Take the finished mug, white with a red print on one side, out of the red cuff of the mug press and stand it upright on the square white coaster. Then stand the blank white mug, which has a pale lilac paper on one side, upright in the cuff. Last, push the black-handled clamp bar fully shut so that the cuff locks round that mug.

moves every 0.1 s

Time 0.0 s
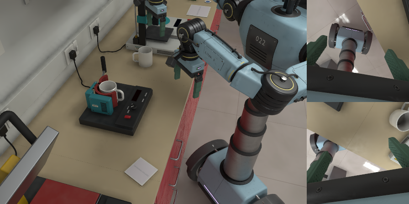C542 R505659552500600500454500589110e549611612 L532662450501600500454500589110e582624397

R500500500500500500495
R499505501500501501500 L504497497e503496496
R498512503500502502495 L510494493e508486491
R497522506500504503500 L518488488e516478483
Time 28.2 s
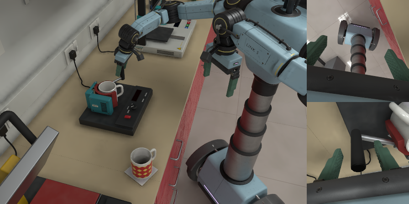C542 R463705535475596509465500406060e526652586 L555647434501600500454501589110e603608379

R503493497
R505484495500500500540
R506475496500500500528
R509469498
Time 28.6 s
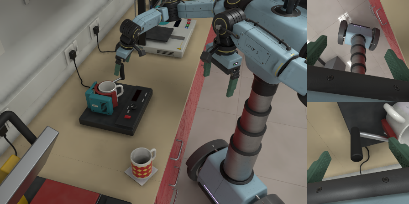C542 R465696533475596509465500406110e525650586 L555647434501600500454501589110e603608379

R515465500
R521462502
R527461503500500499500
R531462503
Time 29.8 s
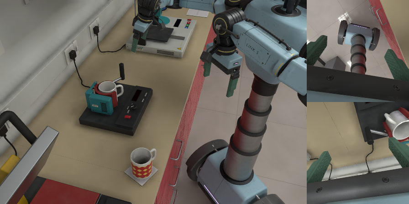C542 R486668535476597509465500406110e528638594 L555647434501600500454501589110e603607379

hold
hold
hold
hold
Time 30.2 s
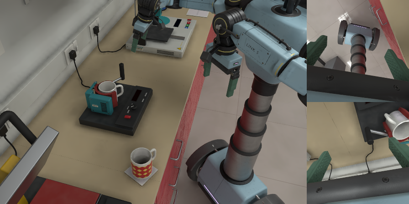C542 R486668535476597509465500406110e528638594 L555647434501600500454501589110e603607379

hold
hold
hold
hold
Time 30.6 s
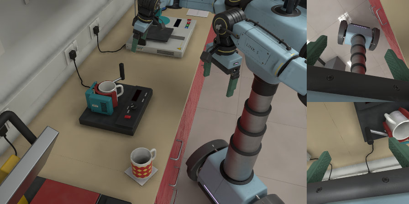C542 R486668535476597509465500406110e528638594 L555647434501600500454501589110e603607379

done
